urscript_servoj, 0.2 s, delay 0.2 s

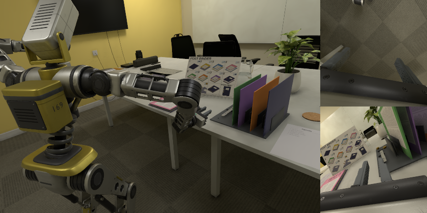R joints -7 84 -47 105 -50 -70 -21, 406 -545 99, 86 -50 -2, -49 -82 -29, 24. L joints -22 124 29 116 119 -79 38, 364 301 274, 0 0 -100, 0 100 0, 110. Torso joints 369. Base. Camera -517 -634 548, 86 32 -40, 31 -95 -10
servoj([-0.1255, 1.4659, -0.8121, 1.8316, -0.8752, -1.2153, -0.3619]) # right
rq_move(200) # right
servoj([-0.3793, 2.1569, 0.5045, 2.0330, 2.0845, -1.3849, 0.6704]) # left
rq_move(0) # left
set_torso([0.369])
set_base([0.000, 0.000, 0.0000])

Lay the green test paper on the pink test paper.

servoj([-0.2101, 1.5602, -0.8789, 1.6176, -0.9698, -1.1817, -0.2627]) # right
set_base([0.000, 0.000, -0.0002])
